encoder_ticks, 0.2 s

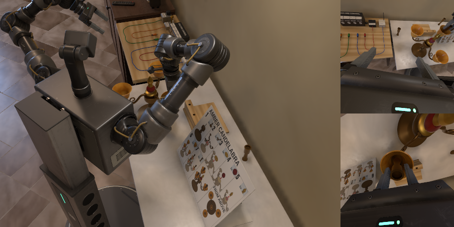R joints 134 17 -113 123 -59 30 -122, 412 -114 239, 0 0 -100, 67 74 0, 38. L joints 135 77 -97 112 -69 32 -88, 478 375 377, 46 -59 -67, -79 -61 -1, 110. Torso joints 646. Base. Camera -403 -797 1215, 53 45 -72, 64 -77 -1
3576,2239,763,3446,1378,2394,664,38,3586,2919,947,3325,1266,2409,1048,110,646,0,0,2048

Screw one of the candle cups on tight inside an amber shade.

3584,2234,747,3445,1395,2397,340,38,3586,2919,947,3325,1266,2409,1047,110,646,0,0,2048
